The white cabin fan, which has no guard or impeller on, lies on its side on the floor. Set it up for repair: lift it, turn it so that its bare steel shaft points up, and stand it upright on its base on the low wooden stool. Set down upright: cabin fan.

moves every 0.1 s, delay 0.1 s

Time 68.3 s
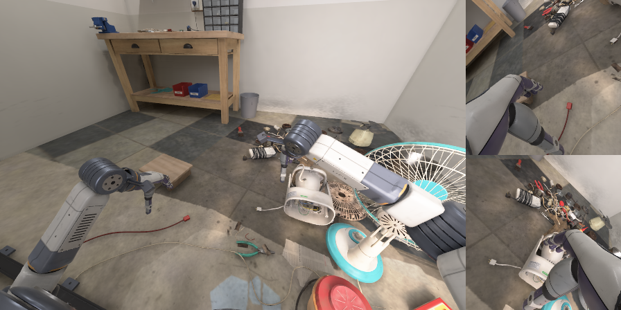C535 R548599365500600500529500596096t515488623i521606624m504606625r487607622l472604602e602573288 L434614344500600500471500404096t515512623i521394624m504394625r487393622l472396602e388616269 E517535

hold
L504500502
L509500505
L519500510
L528500515
L534500518
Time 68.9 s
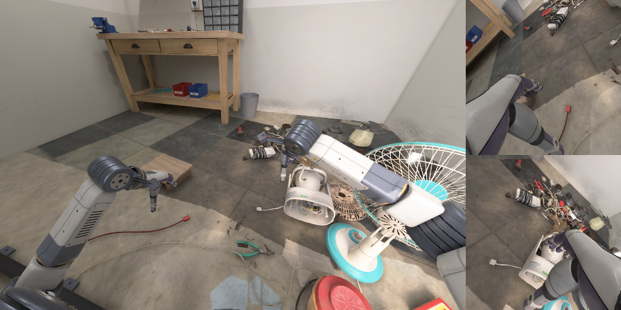C535 R548599365500600500529500596096t515488623i521606624m504606625r487607622l472604602e602573288 L441614347500600500471500404096t515512623i521394624m504394625r487393622l472396602e389615275 E517535

L535500520
L535500519
L536500520
L537500519
L536500520
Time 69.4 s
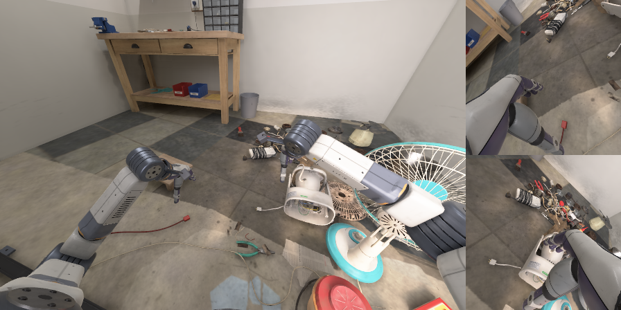C535 R548599365500600500529500596096t515488623i521606624m504606625r487607622l472604602e602573288 L458614357500600500471500404096t515512623i521394624m504394625r487393622l472396602e399615292 E517535

L531500516
L524500513
L515500507
hold
hold
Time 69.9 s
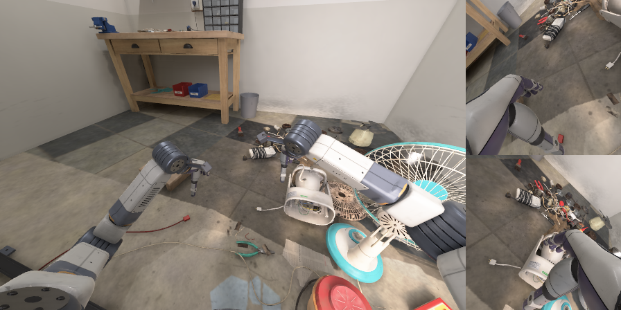C535 R548599365500600500529500596096t515488623i521606624m504606625r487607622l472604602e602573288 L468614362500600500471500404096t515512623i521394624m504394625r487393622l472396602e407615299 E517535

L500500500
hold
E497500
E480503
E450507
E415512
E386516
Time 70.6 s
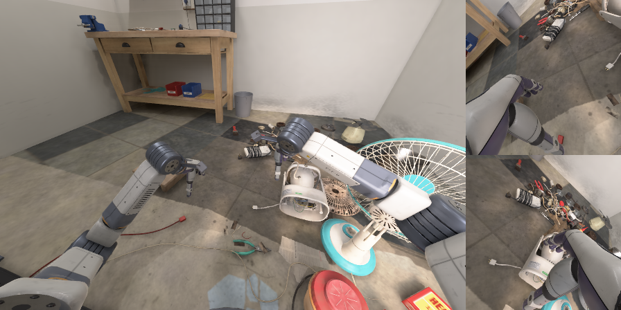C536 R533599369500600500519500598096t515488623i521606624m504606625r487607622l472604602e595573299 L454614358500600500481500402096t515512623i521394624m504394625r487393622l472396602e400615289 E511536

E371518
E372518
E391515
E424511
hold
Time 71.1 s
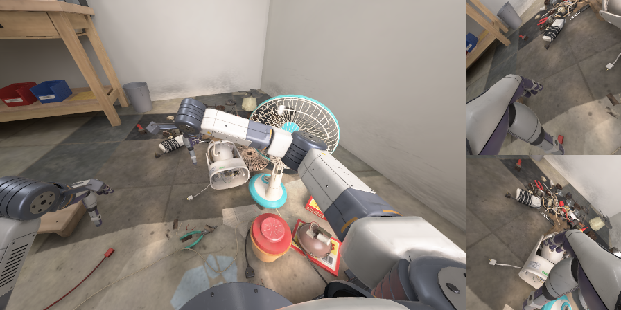C541 R447597364500600500459500591096t515488623i521606624m504606625r487607622l472604602e538571341 L388612308500600500541500409096t515512623i521394624m504394625r487393622l472396602e384613221 E476541

hold
hold
hold
hold
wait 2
B500500504
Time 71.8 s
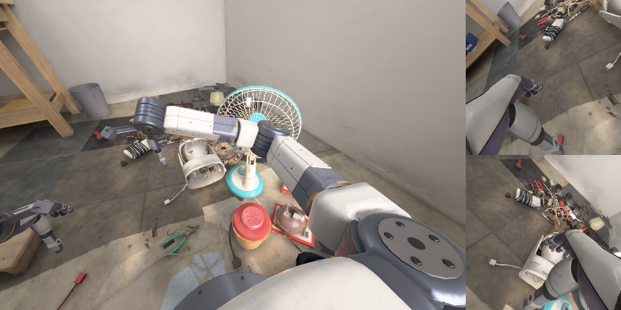C542 R434597358500600500450500587096t515488623i521606624m504606625r487607622l472604602e527571344 L381612297500600500550500413096t515512623i521394624m504394625r487393622l472396602e386613210 E470542

B500501513
B500502527
B500502541
B500503553
B500503564
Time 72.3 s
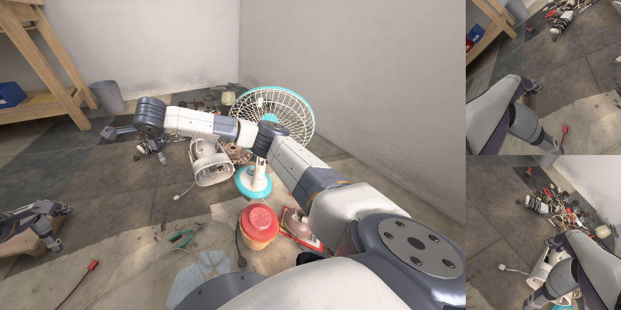C542 R434597358500600500450500587096t515488623i521606624m504606625r487607622l472604602e527571344 L381612297500600500550500413096t515512623i521394624m504394625r487393622l472396602e385613210 E470542

B501504572
B501504577
B501505579
B501504578
B501504577
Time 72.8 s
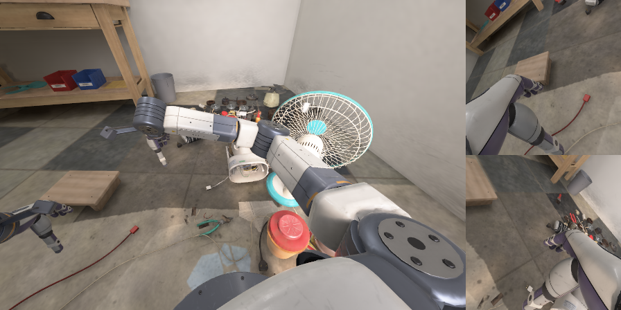C542 R434597358500600500450500587096t515488623i521606624m504606625r487607622l472604602e527571344 L381612297500600500550500413096t515512623i521394624m504394625r487393622l472396602e386613210 E470542

B501504572
B502503564
B502502554
B501502541
B500502529
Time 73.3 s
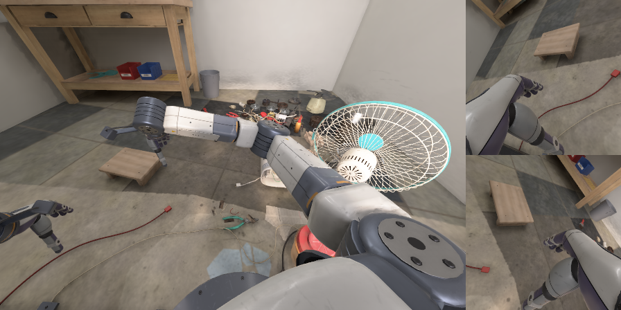C542 R434597358500600500450500587096t515488623i521606624m504606625r487607622l472604602e527571344 L381612297500600500550500413096t515512623i521394624m504394625r487393622l472396602e386613210 E470542

B500501514
hold
hold
hold
hold
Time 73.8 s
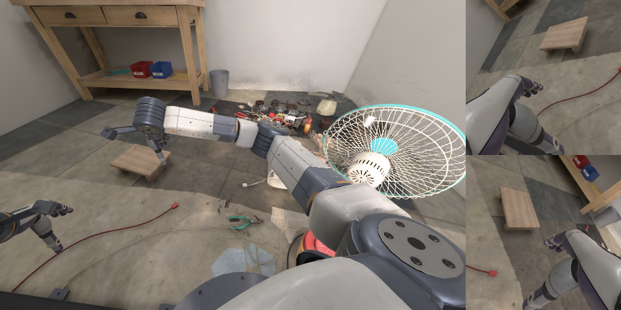C542 R434597358500600500450500587096t515488623i521606624m504606625r487607622l472604602e527571344 L381612297500600500550500413096t515512623i521394624m504394625r487393622l472396602e386613210 E470542

R508502504500501500500t500508501i500493501m500492500r500492500l500494503
R518504510501503500500t500512501i500488501m500488500r500488500l500491505
R533507518502505500500t500514501i500486501m500488500r500488500
R544509524503506500500t500512500i500489500m500488500r500488500l500494503
R551511528503507501500t500512500i500489500m500488500r500488500l501491503
R551511528502507501500t500511500i500490500m500488500r500488500l501490502e547508500
